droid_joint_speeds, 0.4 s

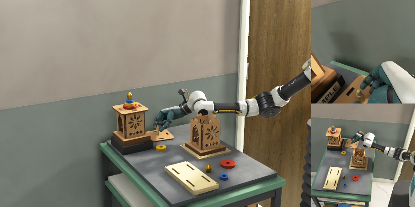R joints 22 40 72 20 -39 83, 596 -582 60, 69 26 -67, 34 -94 0, 15, tips 15 26 124, 15 67 126, 6 44 75, -10 40 66, -21 39 60. Torso joints 323. Base. Camera 1238 1063 748, -34 -89 -31, -93 37 -2

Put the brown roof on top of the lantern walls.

[0.01, 0.00, -0.01, 0.00, 0.00, 0.00, 0.93, 0.001, 0.012, -0.001, 0.001, -0.015, 0.000, 0.000, 0.000, 0.000, 0.000, 0.000, 0.000, 0.000, 0.000, 0.000, 0.000, 0.000, 0.000, 0.000]
